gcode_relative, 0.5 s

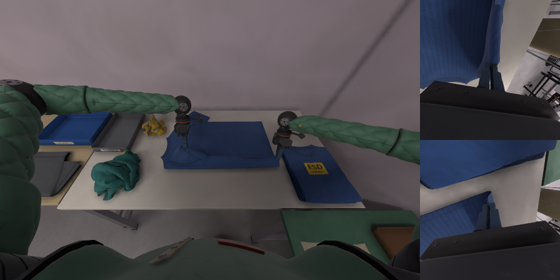R 587 -382 73, -40 0 -92, -92 0 40, 4. L 607 129 146, -39 0 -92, -92 0 39, 5. Base. Head 0 49. Camera 142 -2 723, 65 0 -76, 0 -100 0

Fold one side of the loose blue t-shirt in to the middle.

T1 G91 G1 X29.8 Y0.1 Z-9.7 A-0.1 B6.3 C0.0 S0.0
T2 G91 G1 X67.7 Y0.1 Z-26.9 A-0.1 B6.0 C0.0 S6.3
